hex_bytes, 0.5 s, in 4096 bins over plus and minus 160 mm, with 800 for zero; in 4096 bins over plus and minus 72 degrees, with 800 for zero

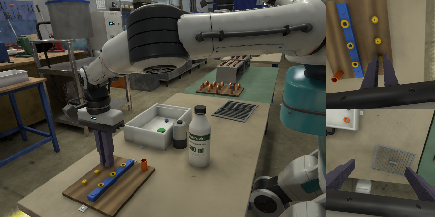R 238 135 927, 0 100 0, 49 0 87, 128. L -187 384 559, -1 100 0, -88 0 47, 12. Base. Camera 409, -2 37 93, 100 5 0

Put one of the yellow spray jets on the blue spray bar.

8008008008008008000007FF5BB62B800800800FF3800800800
